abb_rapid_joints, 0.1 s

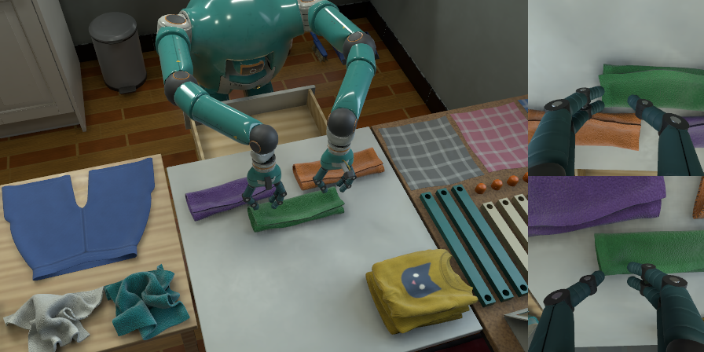R joints 129 39 -82 47 96 -89 -54, 702 -106 863, 12 0 -99, -1 100 0, 31, tips 0 -25 146, 12 24 147, -12 24 147. L joints 136 38 -99 48 -69 82 -53, 698 97 862, 12 -1 -99, 0 -100 1, 32, tips 0 25 145, 12 -24 147, -12 -24 147. Torso joints 305. Base. Camera 1442 -349 1993, -58 19 -79, 28 96 2
T_ROB_R: MoveAbsJ [129.5,38.8,-82.1,47.2,96.3,-89.0,-53.6], vmax, fine, tool0;
T_ROB_R: g_MoveTo 31.4;
T_ROB_R: Set_thumb [0.0,-24.8,145.6];
T_ROB_R: Set_index [11.5,23.7,146.7];
T_ROB_R: Set_middle [-11.5,23.5,146.8];
T_ROB_L: MoveAbsJ [136.1,38.2,-99.2,48.0,-69.1,82.2,-53.4], vmax, fine, tool0;
T_ROB_L: g_MoveTo 32.0;
T_ROB_L: Set_thumb [0.0,25.1,145.4];
T_ROB_L: Set_index [11.5,-24.1,146.6];
T_ROB_L: Set_middle [-11.5,-23.9,147.0];
Set_torso [305.0];
Set_base [0.0,0.0,0.0];

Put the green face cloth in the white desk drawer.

T_ROB_R: MoveAbsJ [129.0,39.1,-82.1,48.2,96.0,-88.6,-53.1], vmax, fine, tool0;
T_ROB_R: g_MoveTo 31.9;
T_ROB_R: Set_thumb [0.0,-25.1,145.7];
T_ROB_R: Set_index [11.5,23.8,147.1];
T_ROB_R: Set_middle [-11.5,24.0,147.1];
T_ROB_L: MoveAbsJ [135.7,38.2,-99.3,48.4,-69.3,81.7,-53.0], vmax, fine, tool0;
T_ROB_L: Set_thumb [0.0,25.8,146.0];
T_ROB_L: Set_index [11.5,-24.0,146.7];
T_ROB_L: Set_middle [-11.5,-23.8,147.0];
